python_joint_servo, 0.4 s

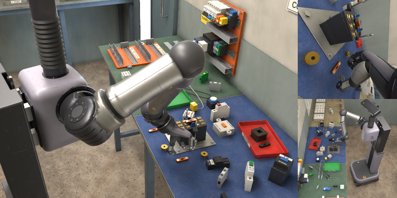R joints 125 18 28 133 60 71 -55, 387 -156 36, -11 -37 -92, 96 -29 0, 31, tips 13 9 91, 13 69 92, 6 36 62, -8 34 55. Torso joints 802. Base. Camera -148 -757 792, 46 70 -55, 83 -55 0
arm.servo_j([2.186, 0.314, 0.489, 2.330, 1.044, 1.234, -0.963])
arm.gripper.move(0.031)
arm.move_thumb(0.013, 0.009, 0.091)
arm.move_index(0.013, 0.069, 0.092)
arm.move_middle(0.006, 0.036, 0.062)
arm.move_ring(-0.008, 0.034, 0.055)
torso.move(0.802)
base.move(0.000, 0.000, 0.000)

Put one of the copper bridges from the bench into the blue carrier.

arm.servo_j([2.176, 0.307, 0.470, 2.336, 0.999, 1.229, -0.962])
arm.gripper.move(0.032)
arm.move_index(0.013, 0.070, 0.092)
